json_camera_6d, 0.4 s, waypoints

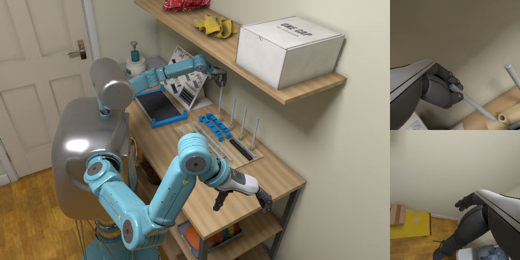R 113 189 751, 5 78 62, 100 -3 -5, 96, tips 15 -12 123, 21 106 124, 4 106 125. L 148 -258 1726, 16 68 71, -79 52 -32, 0, tips 15 -40 123, 24 -58 127, 6 -49 123. Base. Camera 1122, 4 -78 -62
{"right": {"position": [0.113, 0.189, 0.751], "rotation": [0.018, -0.622, 0.783, 0.999, -0.028, -0.045], "gripper": 0.096, "thumb": [0.015, -0.012, 0.123], "index": [0.021, 0.106, 0.124], "middle": [0.004, 0.106, 0.125]}, "left": {"position": [0.148, -0.258, 1.726], "rotation": [0.592, 0.510, -0.624, -0.790, 0.521, -0.324], "gripper": 0.000, "thumb": [0.015, -0.040, 0.123], "index": [0.024, -0.058, 0.127], "middle": [0.006, -0.049, 0.123]}, "base": [0.000, 0.000, 0.000]}

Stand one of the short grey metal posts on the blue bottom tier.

{"right": {"position": [0.112, 0.189, 0.751], "rotation": [0.018, -0.622, 0.783, 0.999, -0.028, -0.046], "gripper": 0.096, "thumb": [0.015, -0.012, 0.123], "index": [0.021, 0.106, 0.124], "middle": [0.004, 0.106, 0.125]}, "left": {"position": [0.067, -0.304, 1.741], "rotation": [0.738, 0.430, -0.520, -0.663, 0.605, -0.441], "gripper": 0.000, "thumb": [0.017, -0.053, 0.118], "index": [0.021, -0.042, 0.120], "middle": [0.006, -0.050, 0.123]}, "base": [0.000, 0.000, 0.000]}
